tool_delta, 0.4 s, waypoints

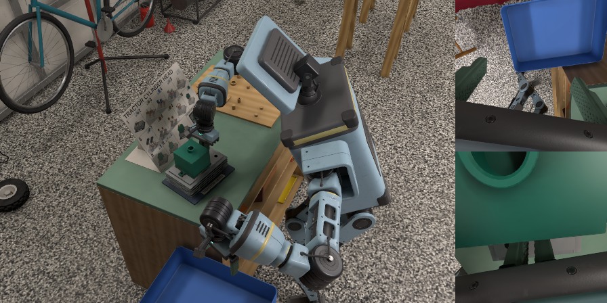R -142 1298 1310, -8 99 -9, -82 -1 58, 9. L -62 1142 714, 0 100 0, -66 0 75, 110. Base. Camera 1399, -3 70 71, 100 4 0

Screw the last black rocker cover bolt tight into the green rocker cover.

R501498500500500581491 L500500500 B500500500
